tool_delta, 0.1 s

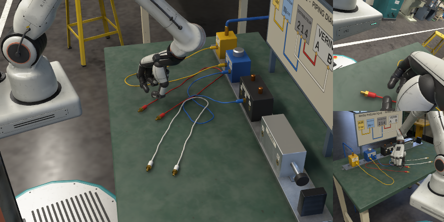R -88 884 1333, -15 98 -11, -62 0 79, 8, tips 24 45 154, 25 88 156, 9 61 105, -14 57 94, -31 55 85. Base. Camera 1778, -2 58 81, 100 4 0

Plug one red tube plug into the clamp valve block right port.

R500500501500501500501t499499500i499500499m500500500r500500500l501501500 B500500500
